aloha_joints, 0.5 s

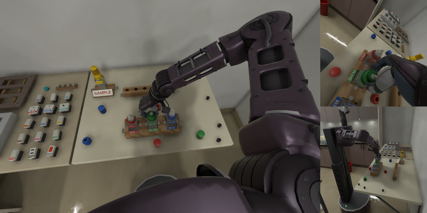R joints 98 40 -129 116 72 -32 14, 405 -80 139, -8 -19 -98, 36 91 -21, 30, tips 13 17 104, 20 60 105, 6 61 105, -8 35 47, -18 35 43. Torso joints 774. Base. Head -19 58. Camera 117 -24 661, 51 -17 -84, -32 -95 0
[1.703, 0.694, -2.252, 2.028, 1.265, -0.565, 0.246, 0.37, 0.013, 0.017, 0.104, 0.020, 0.060, 0.105, 0.006, 0.061, 0.105, -0.008, 0.035, 0.047, -0.018, 0.035, 0.043, 0.774, 0.000, 0.000, 0.000, -0.325, 1.004]

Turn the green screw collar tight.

[1.475, 0.700, -1.985, 2.193, 0.757, -1.230, 1.641, 0.19, 0.015, 0.032, 0.101, 0.019, 0.053, 0.104, 0.005, 0.054, 0.103, -0.009, 0.035, 0.047, -0.018, 0.035, 0.043, 0.772, 0.000, 0.000, 0.000, -0.323, 1.005]
